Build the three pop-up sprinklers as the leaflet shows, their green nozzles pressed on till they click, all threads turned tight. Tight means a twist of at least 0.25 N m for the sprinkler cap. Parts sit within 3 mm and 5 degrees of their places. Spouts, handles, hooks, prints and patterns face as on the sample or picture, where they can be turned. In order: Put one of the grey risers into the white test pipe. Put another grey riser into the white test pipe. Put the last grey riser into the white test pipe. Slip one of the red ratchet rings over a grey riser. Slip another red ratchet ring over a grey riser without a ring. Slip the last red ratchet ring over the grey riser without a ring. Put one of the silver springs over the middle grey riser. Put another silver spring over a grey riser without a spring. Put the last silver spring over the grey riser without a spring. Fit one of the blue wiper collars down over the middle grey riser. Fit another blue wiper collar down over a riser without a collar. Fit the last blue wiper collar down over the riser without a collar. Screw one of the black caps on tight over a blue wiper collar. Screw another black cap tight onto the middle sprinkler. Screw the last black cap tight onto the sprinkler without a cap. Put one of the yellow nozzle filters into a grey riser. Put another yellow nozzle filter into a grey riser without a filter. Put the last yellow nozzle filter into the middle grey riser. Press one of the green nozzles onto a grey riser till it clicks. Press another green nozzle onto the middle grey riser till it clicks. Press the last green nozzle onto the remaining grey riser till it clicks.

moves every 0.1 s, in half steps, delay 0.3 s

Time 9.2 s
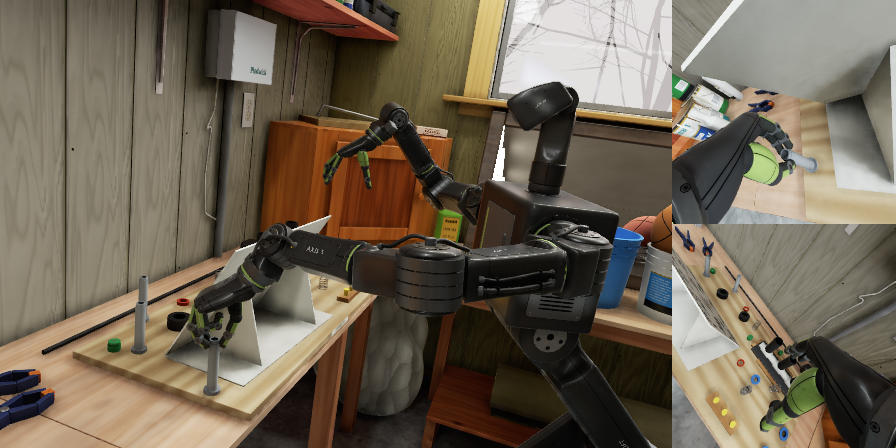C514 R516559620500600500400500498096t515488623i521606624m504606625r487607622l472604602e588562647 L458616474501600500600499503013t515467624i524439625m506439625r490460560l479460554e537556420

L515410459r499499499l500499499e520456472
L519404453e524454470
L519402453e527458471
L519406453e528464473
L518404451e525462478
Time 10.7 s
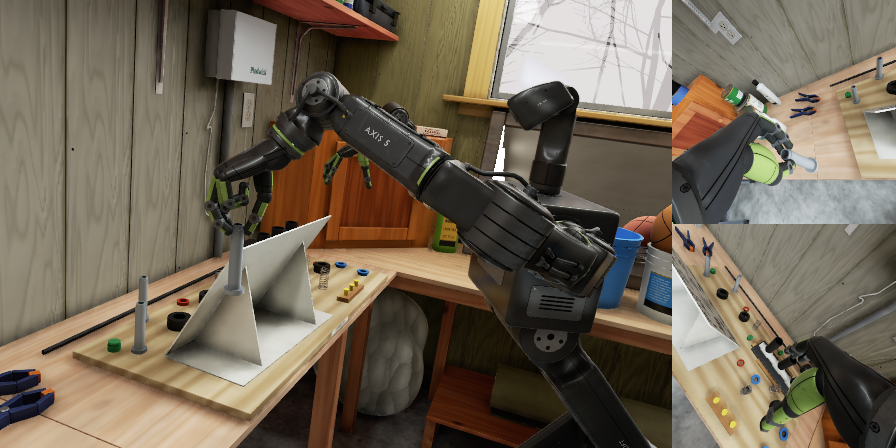C514 R516559620500600500400500498096t515488623i521606624m504606625r487607622l472604602e588562647 L469551442500600501600500502013t515467624i524439625m506439625r490459557l478459552e554531405

hold
hold
hold
hold
hold
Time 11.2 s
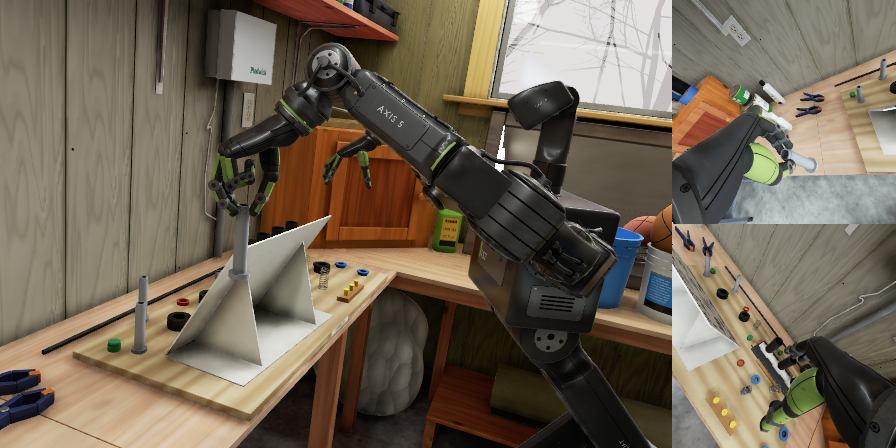C514 R516559620500600500400500498096t515488623i521606624m504606625r487607622l472604602e588562647 L471544437500600500600500503013t515467624i524439625m506439625r490459557l478459552e555528405

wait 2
B501498497
B505492489
B511483477
B517474464
L495498513499500498500 B522466453
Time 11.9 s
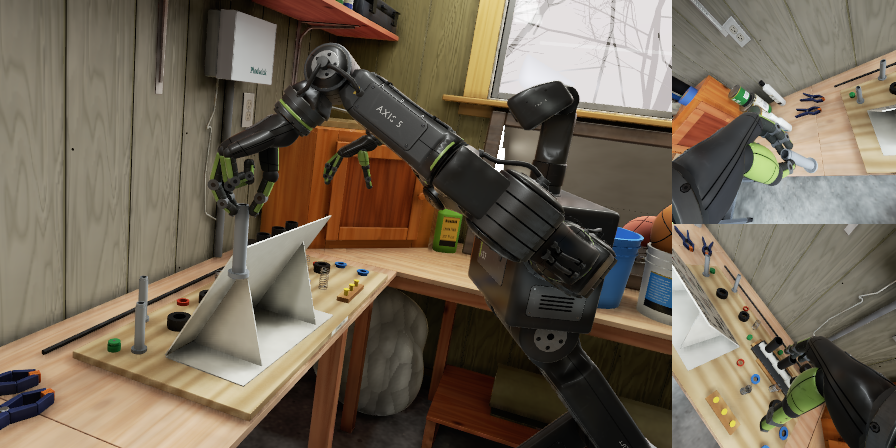C514 R516558620500600500400500498096t515488623i521606624m504606625r487607622l472604602e588562648 L470544438500600500600500502013t515467624i524439625m506439625r490459557l478459552e555528405

B525458443
B528452436
B530448430
B532445426
B533444423
